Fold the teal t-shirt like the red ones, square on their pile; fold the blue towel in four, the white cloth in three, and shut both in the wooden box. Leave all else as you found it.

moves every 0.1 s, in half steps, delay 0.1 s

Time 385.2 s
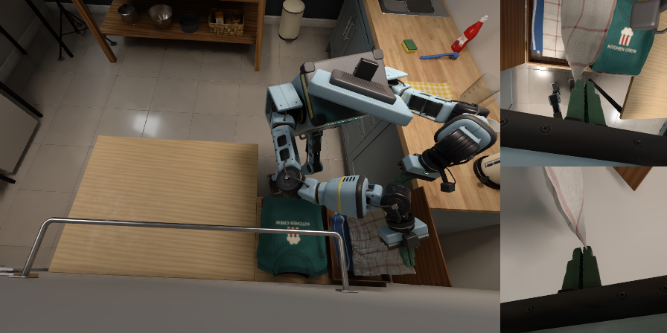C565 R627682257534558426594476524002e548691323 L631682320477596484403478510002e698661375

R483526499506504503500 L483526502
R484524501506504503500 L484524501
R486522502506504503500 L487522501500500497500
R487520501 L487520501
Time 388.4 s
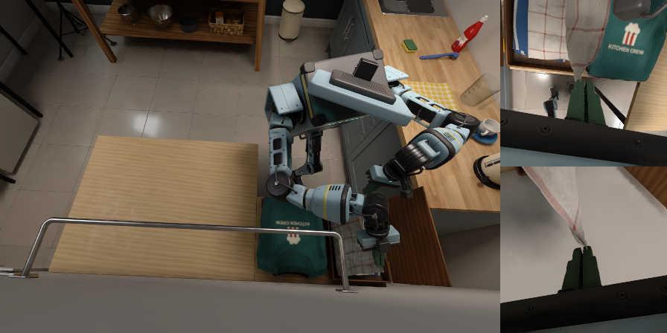C565 R618705257526567431596478515002e540702323 L619704321480596482402482510002e695668370

R537524499502496496500 L531526499499498496500
R540524499502496496500 L540526499499500496500
R538526498502496496500 L541526498497500494500
R534526496502496496500 L540526496497498494500e528504513
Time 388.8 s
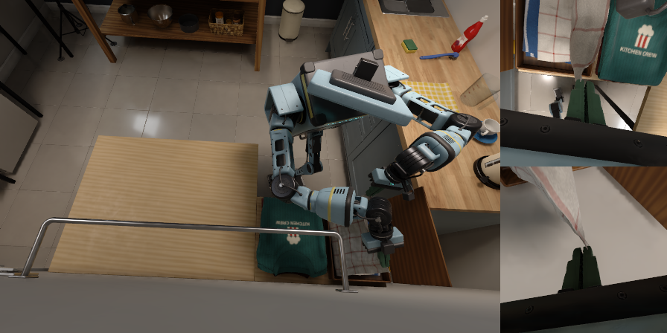C565 R626711257531567433595475518002e545704323 L626710321484597481401485509002e700670371

R531526499 L536528497499498493500
R528526499500498497500 L534528499499498493500
R530528497500498497500 L531530499498498491500
R530528497502498496500 L531530499498498491500
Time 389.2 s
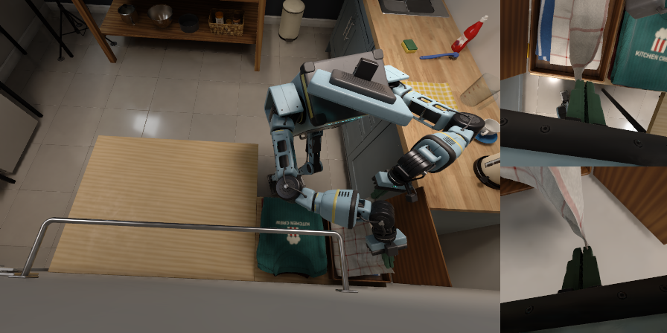C565 R633716256534567434594473520002e549707323 L634716320489597479401490508002e705672373

R528526499502498496500 L528528499499498493500
R527526500500496497500 L528528499499498493500
R526526498500496497500 L527528500498498491500
R523524498500498497500 L526526498498498491500
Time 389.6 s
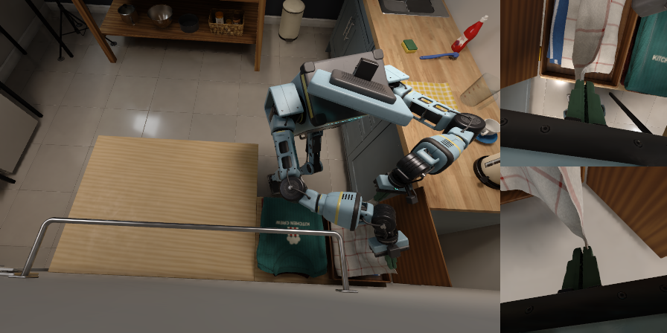C565 R639722256537567435593471522002e553710324 L640723320495597478400496507002e708674374

R523522498500498497500 L526524498499498490500
R521522500500498497500 L524522500499498490500
R520520498499496496500 L521520500499498493500
R518518499 L520520498499498493500
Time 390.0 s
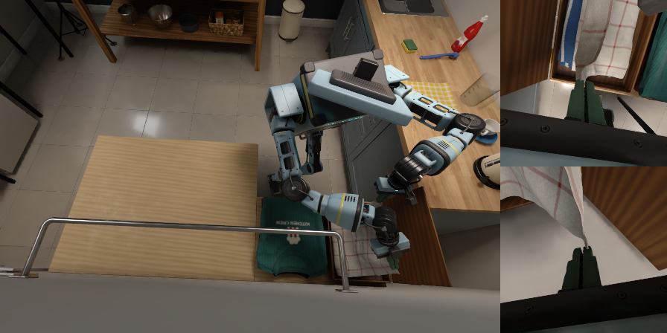C565 R643726256539566436592469523002e557712324 L645727320501597477400502505002e710676375

R516516499500498497500 L517518498499498493500e501498501
R513514499 L514514501497498494500e501498501
R507508499 L508506500e504496504
hold
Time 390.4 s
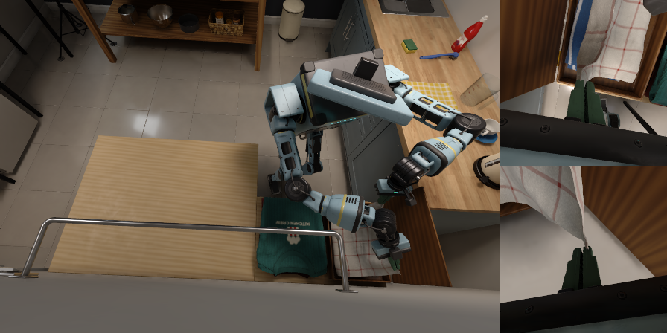C565 R647730255541565436591467525002e558714325 L649731320506597475400507504002e711676375

hold
hold
hold
L500502500
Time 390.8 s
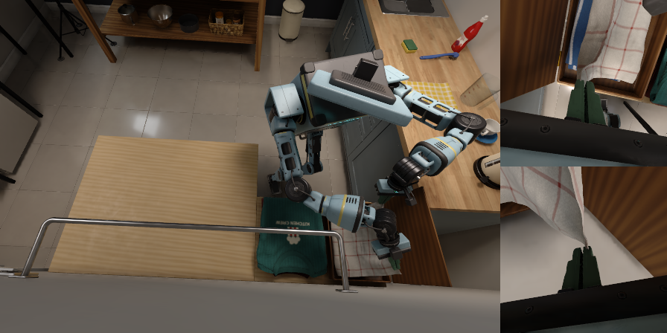C565 R647730256541565436591467525002e559714325 L649731320506597475400507504002e711676375

hold
L500502500
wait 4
R504494502499498499500 L503494500500500497500
R507488502 L507488502499500496500
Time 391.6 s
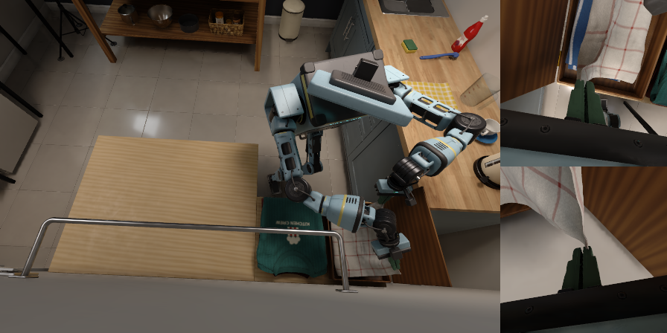C565 R647730256541565436591467525002e559714325 L649731320506597475400507504002e711676375

R508482503499498499500 L510482502499500496500
R510482505497498497500 L513480502499498493500
R513480505497498497500 L514478504499498493500
R511480503497498497500 L511480503499500493500
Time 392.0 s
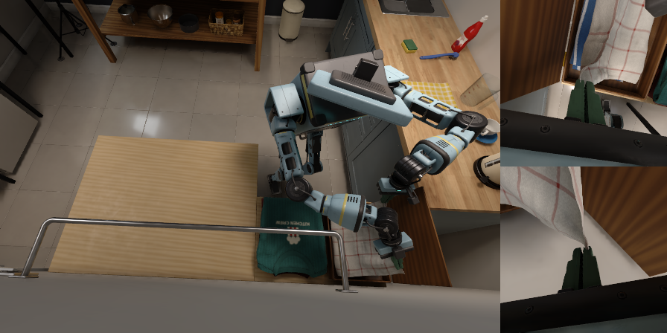C565 R649727256543564436590466527002e559713325 L651728320509596475401511503002e711674376

R510482505 L511482503497500494500
R508486503497498500500 L507486502499498496500
R504492502 L504492502
hold
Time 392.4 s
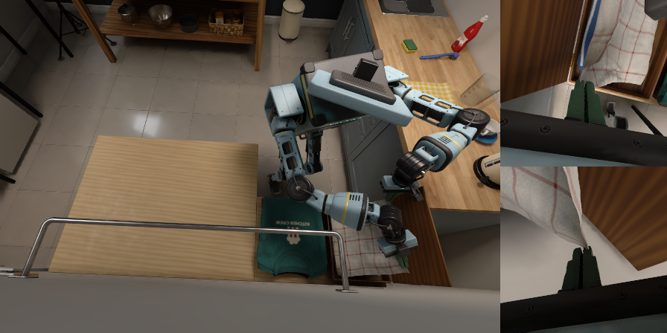C565 R651724257544562436589466528002e561712325 L653724321513596474401514503002e711671377

R500500500
hold
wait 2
L500498500
hold
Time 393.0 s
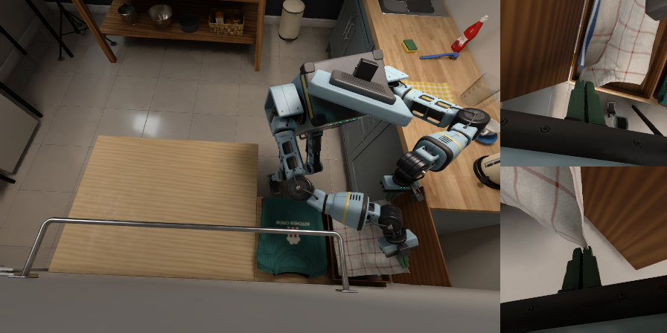C565 R651723257545562435589466529002e561712325 L653724321514596474401515502002e711671377

hold
hold
R503496500499500499500 L503496500
R506490500 L506490500
R506486500499498499500 L506486500499500499500
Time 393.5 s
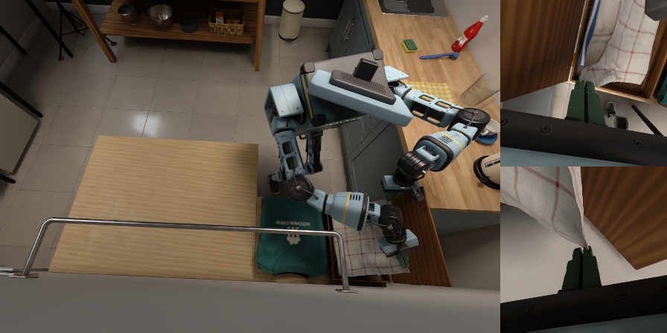C565 R651723257545562435589466529002e561712325 L653723321514596474401515502002e711671377

R506484500499498499500 L507486502
R506484500496500498500 L508486500
R507484502 L508484500
R506486500 L508486500
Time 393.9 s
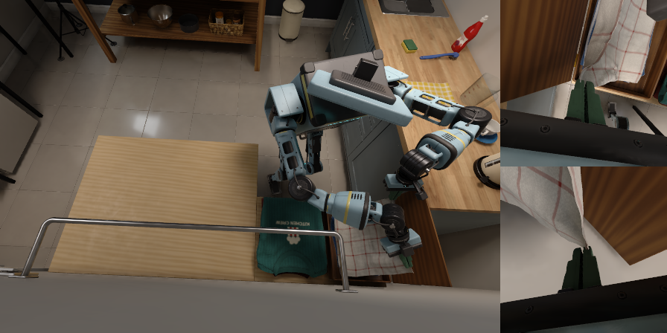C565 R653720257546560434589465530002e562710325 L655720321514595473401516502002e712670378

R504490499499498499500 L506488500
R503496500
hold
hold
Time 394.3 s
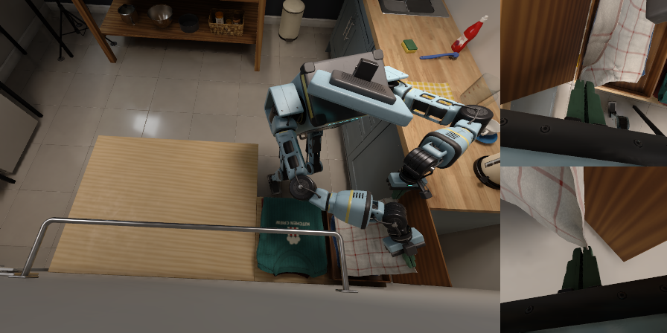C565 R654718257547559434588465532002e562709325 L656718321514595473401516502002e712669379

hold
hold
hold
hold
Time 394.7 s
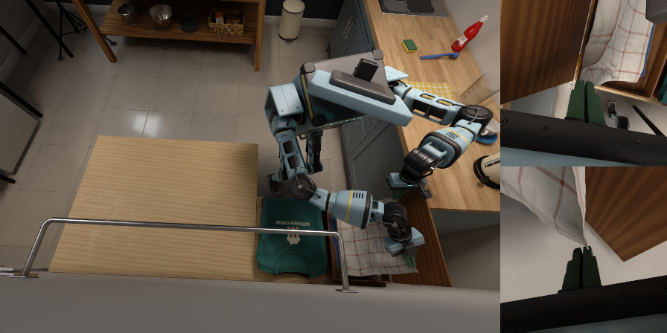C565 R654718257547559434588465532002e562709325 L656718321514595473401516502002e712669379

hold
hold
hold
hold
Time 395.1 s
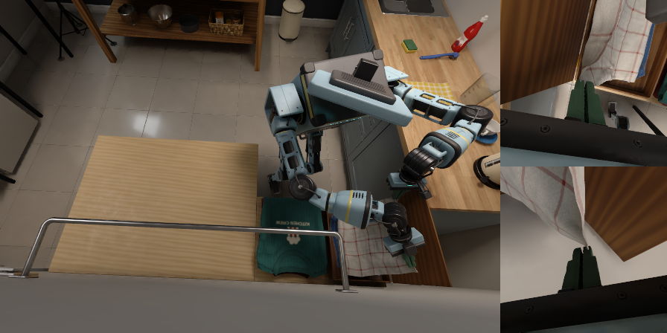C565 R654718257547559434588465532002e562709325 L656718321514595473401516502002e712669379

hold
hold
hold
hold
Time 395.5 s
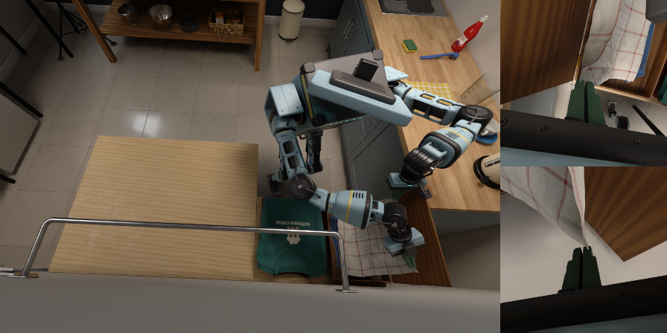C565 R654718257547559434588465532002e562709325 L656718321514595473401516502002e712669379

hold
hold
hold
hold
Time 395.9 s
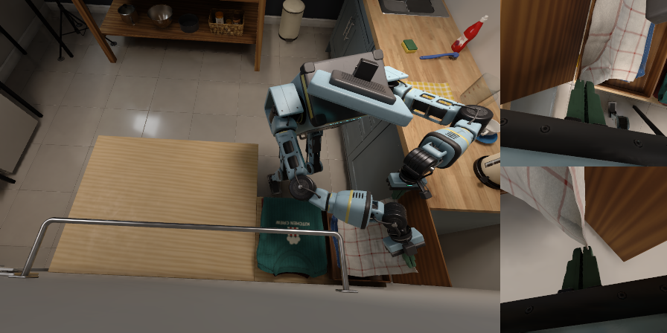C565 R654718257547559434588465532002e562709325 L656718321514595473401516502002e712669379

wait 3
R496506498501502501500 L497508500
R493514498e494498500 L493514498
R493520498501502501500 L490520498499502501500
R492522497501502501500 L489522499
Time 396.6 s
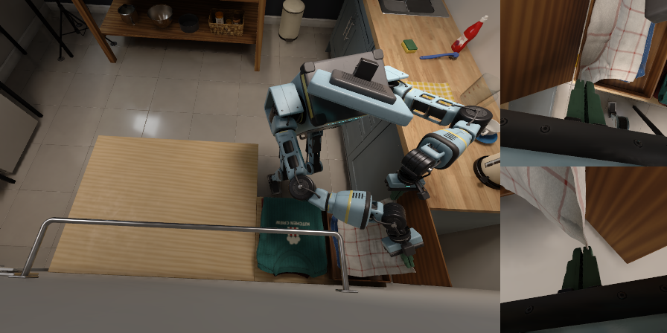C565 R653719257545560434589466530002e562709325 L655720321514595473401515502002e712670379

R492526500504502502500 L490526501
R492524500 L489526499497500500500
R493526498503502503500 L489528499
R493530498503502503500 L489530499
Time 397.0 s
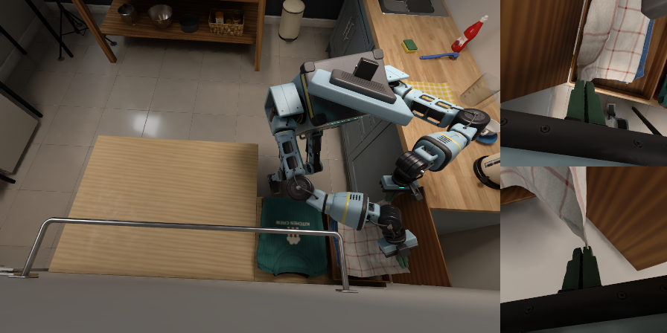C565 R651725257544561434590466529002e560711325 L653726321514595472401515503002e711672377

R494532500504502502500 L492532500497500500500e495506494
R494536500 L492534500496498498500
R496536501503502500500 L493536501494498497500
R496534501504502502500 L493538501494498497500
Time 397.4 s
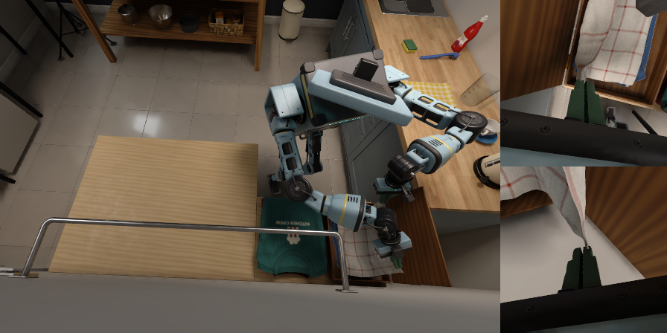C565 R650731257542563435590467527002e560715325 L651732321514594470401516502002e710674376

R493534501 L493536501494500497500
R489532499504502502500 L490532501496500496500
R482530501 L482530501497498497500
R474526502501502501500 L474528502497498497500
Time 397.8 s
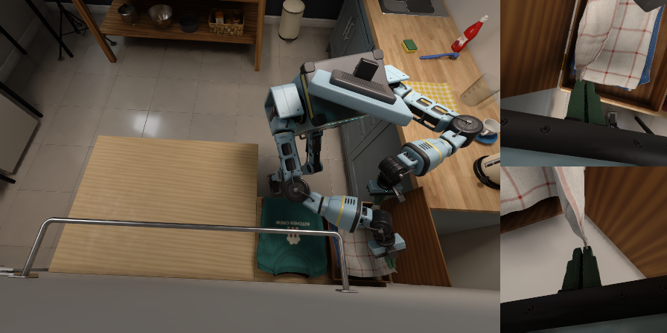C565 R648739257541566437591467524002e559718326 L649740321517593467402519500002e709677373

R469526501501502504500 L467528503
R464526503501504504500 L464526503499500499500
R464526503503504503500 L464526503499500499500
R466524501 L466526501497500497500e464506481
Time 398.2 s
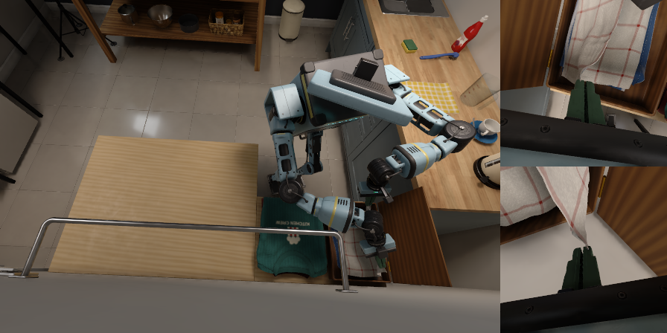C565 R641745257538567436593469522002e554721326 L642746321519592465402520499002e703680369

R469524501503502503500 L469528501e463504483
R472526501503502503500 L469528501500498497500e465510483
R473528503503502503500 L472528501
R472530501503504503500 L472528501
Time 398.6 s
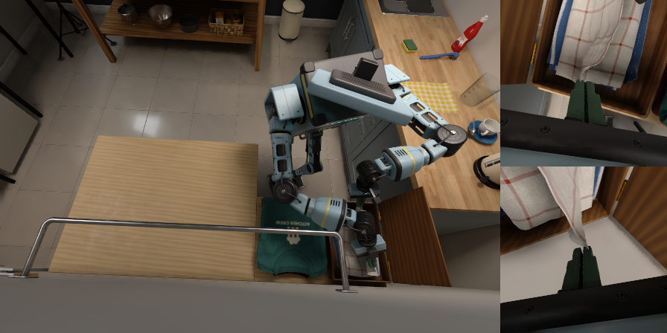C565 R634750258535569437593471520002e548724326 L635752322521591465402522498002e696682365

R473522500503504503500 L472524501
R473526500 L473528503
R474524502503502503500 L474526502
R474524502 L474524502
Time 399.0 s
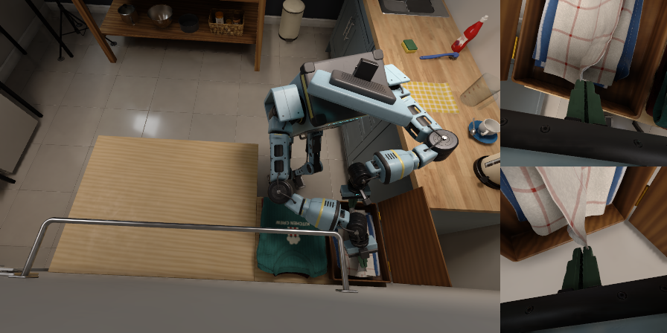C565 R628756258533571437594472518002e543727327 L629758322521591465402522498002e690686362

R476522503501502501500 L476524503
R476520503501502501500 L477522502
R477518502503502503500 L477522502
R479518500 L477520502
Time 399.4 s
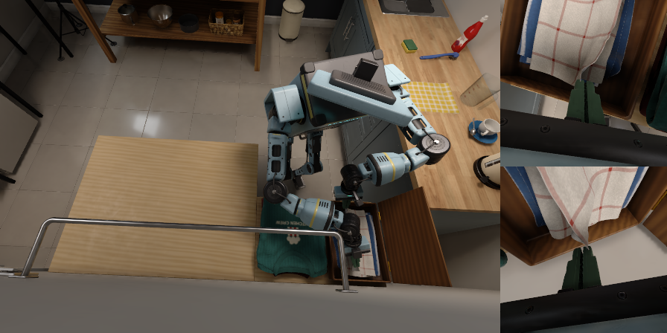C565 R623760258531572438595473516002e539729328 L624763322521591465402522498002e685689360

R480518499501502501500 L480518502499500499500
R482516501501502501500 L482518501
R484512501 L483516502e478504496
R486510502 L487512501
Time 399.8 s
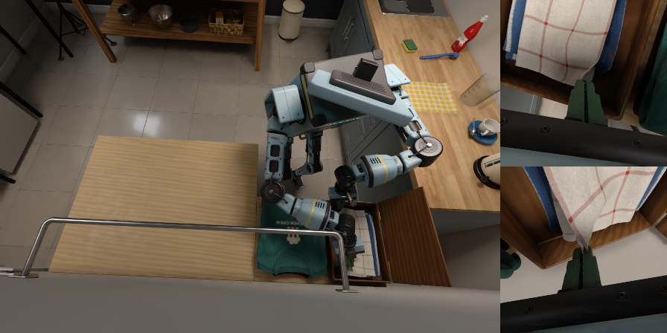C565 R619764259529573438596474515002e536730328 L619767323522591465403523498002e680693359

L493506501
R497504500 L497504500
hold
hold
hold
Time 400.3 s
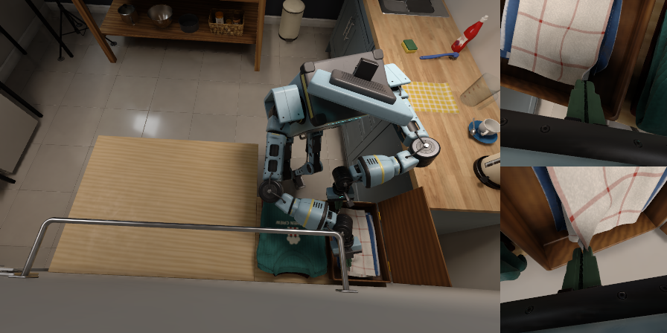C565 R618765259529573439596474515002e534731329 L618768323522591465403523498002e678693359

R506492500 L506492500
R511484501 L511482501
R514480501 L516478499
R513480499499500499500 L516478499501498499500
R514476498499498499500 L517476498
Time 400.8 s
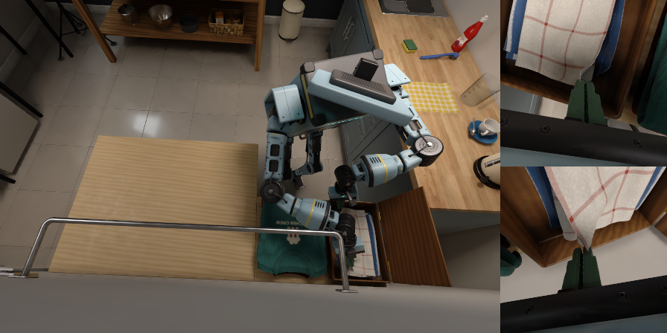C565 R619763259529573439595474515002e536729328 L620766323522591464403522498002e680691359

R517474498499498499500 L517474498
R520474501500498497500 L520472498
R521476500500498497500 L521472500
R520474498499498499500 L524472500
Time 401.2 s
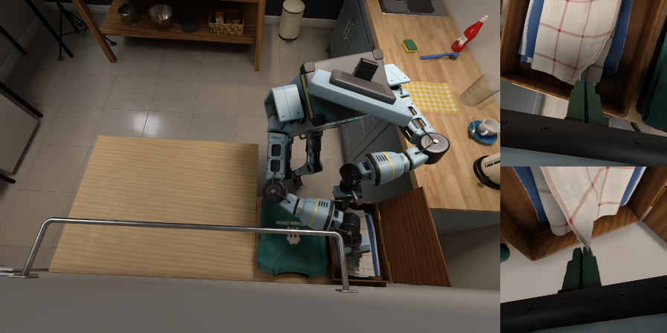C565 R623757259531572438595473516002e538727327 L624760322522591465403523498002e684688360

R523472498499498499500 L526470498503500500500
R526470498497498497500 L527468497
R527470500497498497500 L528470499e525476513
R528468499497498497500 L528468499
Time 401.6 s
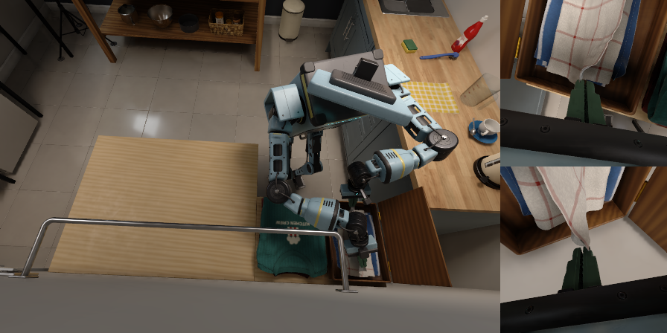C565 R627752258533572438594472518002e542725326 L628754322522592466403523498002e689684363

R528466499499498496500 L531466499
R530470497499496496500 L533468497501500501500
R533468497497496497500 L534466496
R534470499497498497500 L536470497
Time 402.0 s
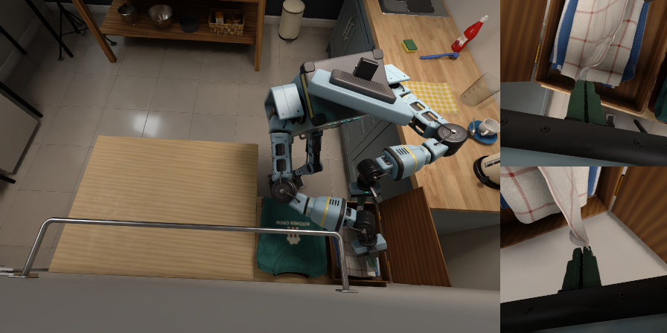C565 R634744258537569438593469521002e547722326 L636746322522592466403522498002e696680366

R537472499496498496500 L538470498501500501500
R541474498496496496500 L541472498
R545474497496496496500 L547474498
R547478498494496497500 L551476497501500501500e538484527
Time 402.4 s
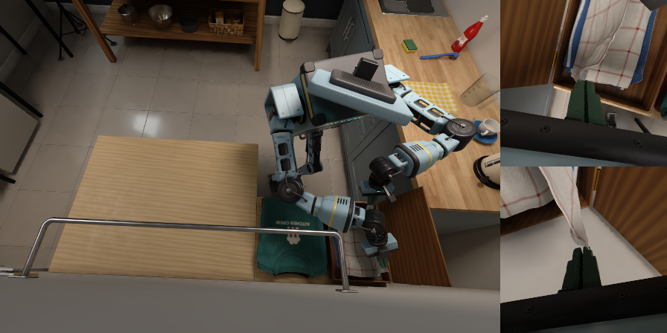C565 R642738257540567437592468524002e553719325 L644740321520592467402521498002e703677370

R541484498494498497500 L550480498e538490527
R526504498 L534496499500500500500e526500517
R507530499501500499500 L516516499499500499500e511512503
R496534498503500500500 L500528497496500498500e499510496
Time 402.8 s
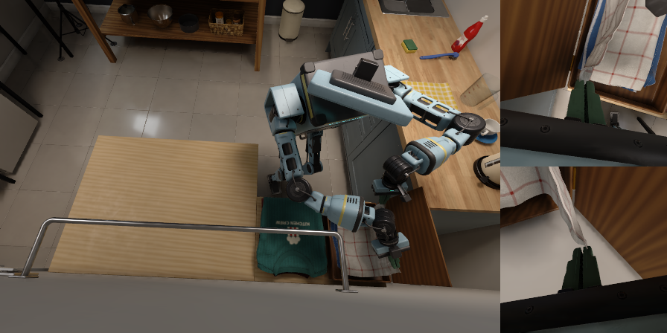C565 R650735257542564436591467526002e561717326 L653736321519593468402520499002e711676375

R484544501 L493546501497500497500
R472528501503502503500 L477538502
R457528504504504504500 L460530504500498497500
R455522503503504503500 L450524502
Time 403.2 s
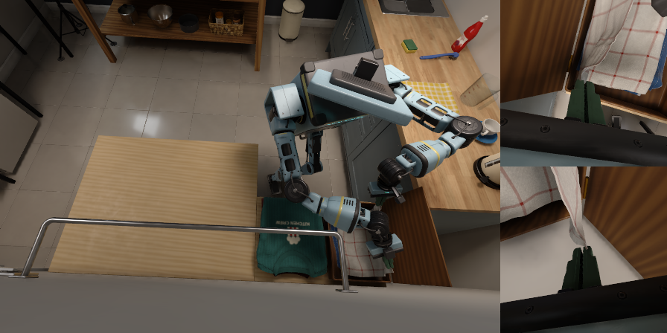C565 R648743257541566437591467525002e558721326 L652744321521592466402522498002e709679373

R456526502503504503500 L452526503
R462528502503504503500 L459528502
R467528503501502504500 L464530503
R467528503501502504500 L466532501e468514483
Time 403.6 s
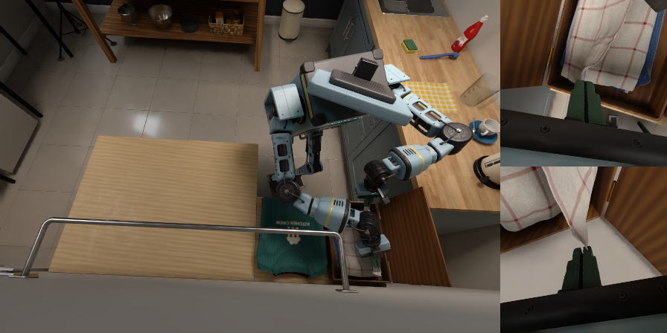C565 R638749258538568437593469521002e550724326 L642749321522592466403523497002e701682367

R469528501 L467532503e467510484
R469526501501502501500 L467530503
R469526501 L467528503
R470524500503502503500 L470526503
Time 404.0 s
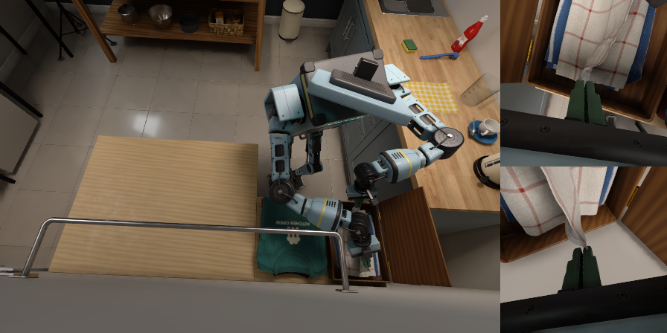C565 R631755258535569437593471520002e544727327 L635756322522591466403523497002e694685364

R472524501503504503500 L472526501
R473524503503504503500 L472526501
R472522501503504503500 L473524503
R472518501501504504500 L474522502
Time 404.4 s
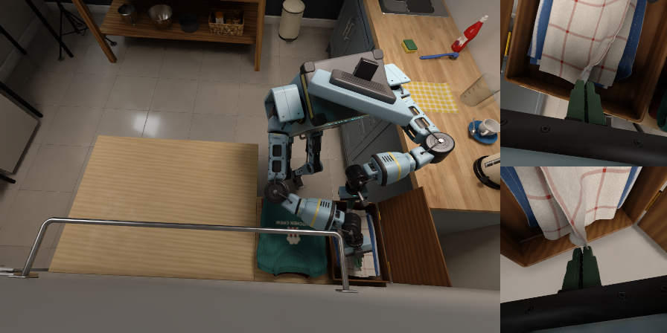C565 R625760258533571438594472518002e540729328 L629762322522592466403523498002e688689361

R474518502501502504500 L474520502
R476518500503502503500 L476518500
R479516500 L477516502
R480514502503502500500 L480516502
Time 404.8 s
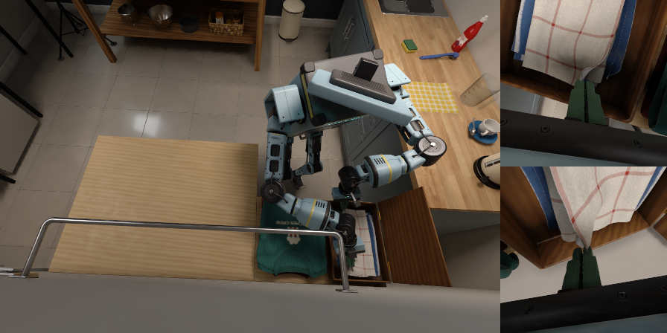C565 R619764259529573438595475515002e536730329 L623766322522591466403523498002e683693360

R483510502 L483514502
R490506501501500501500 L490508501
hold
L500500500
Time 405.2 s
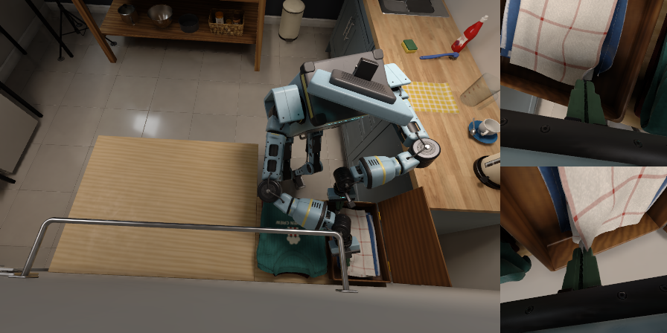C565 R616766259529573439596474514002e533731330 L620769323522592466403522498002e679695359

hold
hold
hold
R499504499500502500500 L499504499501500499500
R497508500501502501500 L499510499504500499500
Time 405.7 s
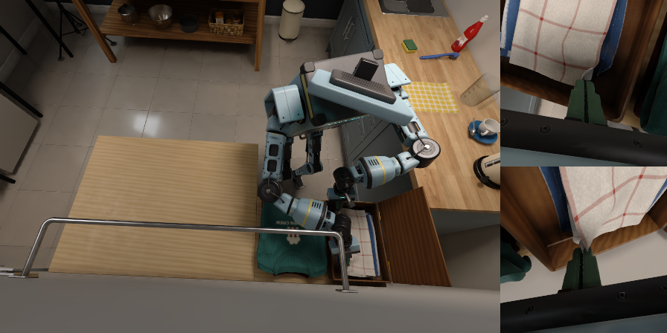C565 R616766259529574439596475515002e533731329 L619769323522591466403522498002e679695359

R497510500501502501500 L499512499504500499500
R497508500501502501500 L499512499504500499500
R497510500500502503500 L500512500504500499500
R497510500500502503500 L500512500504500499500
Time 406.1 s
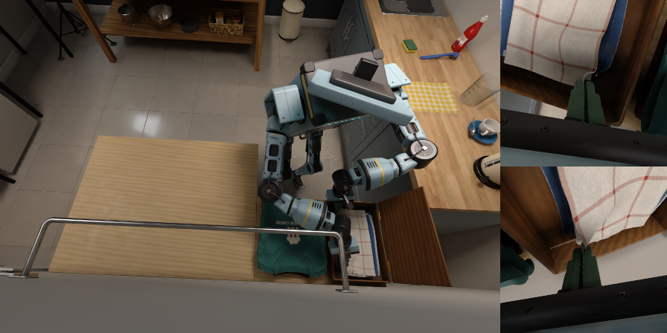C565 R615768259527574439596476513002e534732330 L619772322523592469403523498002e678697359

R497510500501502501500 L499510499504500502500
R496508498503502503500 L499510499504500502500e493502498
R496508498 L499512499504500499500
R496506498501502501500 L499510499
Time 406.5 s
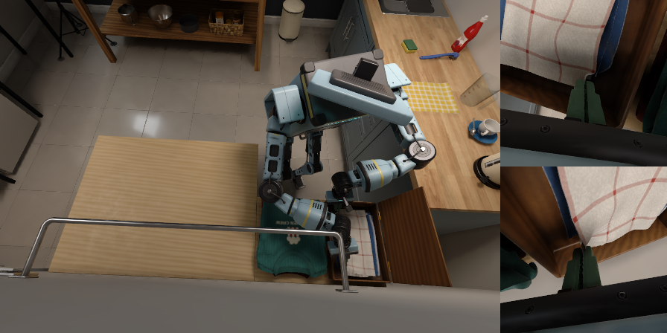C565 R615770259524576439597478511002e534732330 L619774322523593472403523499002e677698358

R497504500
R500502500
hold
hold
R500500500500500500518 L500500500501500501516
